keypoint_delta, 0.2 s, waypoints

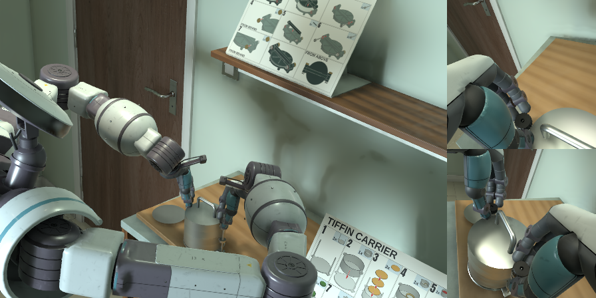R 76 1083 1611, -25 97 -3, -6 1 100, 23, tips 22 36 153, 34 80 155, 9 80 155. L -39 1082 1716, 26 97 2, 11 -1 -99, 24, tips 21 -35 153, 34 -80 154, 9 -79 155. Base. Camera 2075, 3 47 88, 100 -7 0

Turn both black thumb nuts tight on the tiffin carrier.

R501501497495500510503500501t500502499i500499499m500498499 L501502506494500497506500484t500498500i500504500m500503500
